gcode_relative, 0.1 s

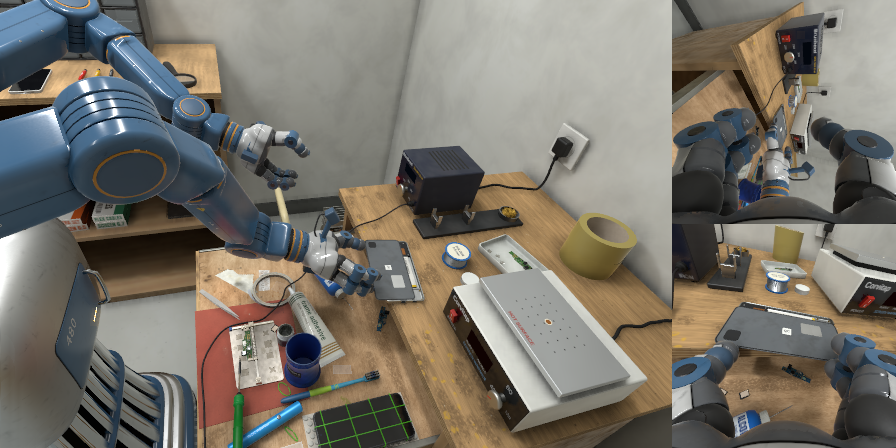R 673 -12 123, 93 -18 -31, -14 -98 14, 85, tips 0 -55 116, 15 53 117, -15 53 117. L 581 207 209, 88 -33 -34, 32 -12 94, 50, tips 0 37 116, 15 -35 117, -15 -35 118. Camera 450 -478 660, 25 71 -66, 96 -26 8

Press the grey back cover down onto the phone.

T1 G91 G1 X3.0 Y-1.2 Z-0.2 A0.0 B0.0 C0.0 S85.6
